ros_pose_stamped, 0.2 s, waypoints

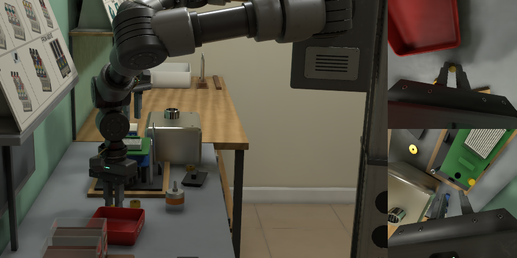R 588 -99 922, 0 0 -100, 55 84 0, 30. L 536 231 775, 0 0 -100, 95 -30 0, 18. Base. Camera 101 1509 1333, 18 -95 -26, -98 -19 2
right_pose: {position: {x: 0.5878, y: -0.0990, z: 0.9216}, orientation: {x: -0.287, y: -0.958, z: -0.001, w: 0.001}}
right_gripper: {position: 0.0303}
left_pose: {position: {x: 0.5362, y: 0.2307, z: 0.7753}, orientation: {x: -0.808, y: -0.590, z: 0.000, w: 0.002}}
left_gripper: {position: 0.0181}
base: {forward: 0.0000, left: 0.0000, turn_left: 0.000}

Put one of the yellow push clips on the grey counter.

right_pose: {position: {x: 0.5879, y: -0.0988, z: 0.9217}, orientation: {x: -0.287, y: -0.958, z: 0.000, w: 0.001}}
left_pose: {position: {x: 0.5358, y: 0.2307, z: 0.7742}, orientation: {x: -0.807, y: -0.590, z: 0.000, w: 0.002}}
left_gripper: {position: 0.0297}
